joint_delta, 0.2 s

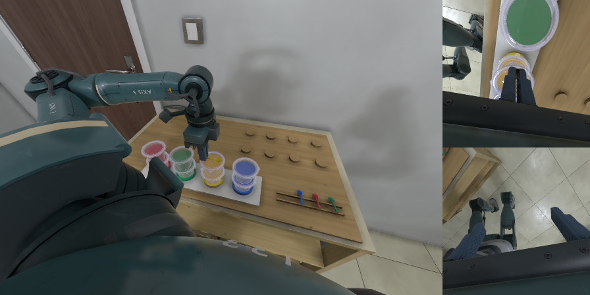R joints 155 64 -113 121 -47 107 -122, 281 -265 337, 0 0 -100, 0 -100 0, 110. L joints 111 89 -104 139 -84 95 -11, 281 325 130, -1 1 -100, 87 50 0, 4. Torso joints 353. Base. Head 45 43. Camera 88 59 466, 52 52 -68, 71 -71 0

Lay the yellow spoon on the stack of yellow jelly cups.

L500500500500500500500512 B500500500
